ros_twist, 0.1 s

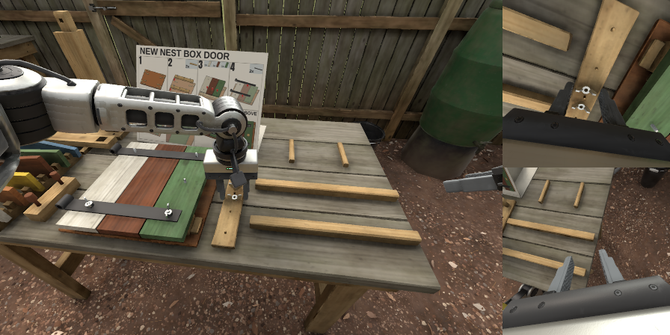R 459 -295 161, 53 31 -79, 50 -86 -1, 44. L 456 132 32, 1 0 -100, -21 98 0, 46. Base. Head 12 42. Camera 122 18 435, 73 16 -67, 21 -98 0

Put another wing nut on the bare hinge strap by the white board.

right_twist: {linear: {x: 0.000, y: 0.000, z: 0.000}, angular: {x: 0.00, y: 0.00, z: 0.00}}
right_gripper: {position: 0.044}
left_twist: {linear: {x: -0.002, y: -0.001, z: -0.004}, angular: {x: 0.00, y: 0.00, z: 0.00}}
left_gripper: {position: 0.006}
cmd_vel: {linear: {x: 0.000, y: 0.000}, angular: {z: 0.00}}
head: {pan: 0.00, tilt: 0.00}
